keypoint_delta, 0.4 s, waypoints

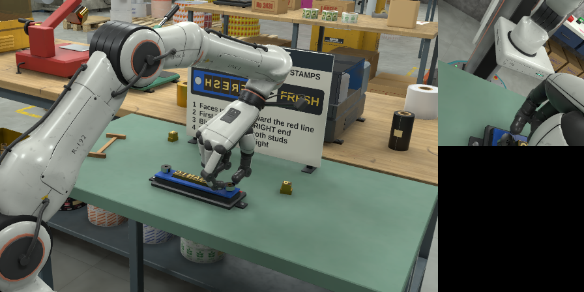R 40 516 1040, -1 100 2, -75 1 -67, 14, tips 24 41 154, 25 90 156, 9 63 92, -14 60 82, -31 58 74. Base. Camera 553, 2 37 93, 100 -4 0

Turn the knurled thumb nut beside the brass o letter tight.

R499500499474501510525500479t500500500i500501500m500499512r500497509l501497508 B500500500
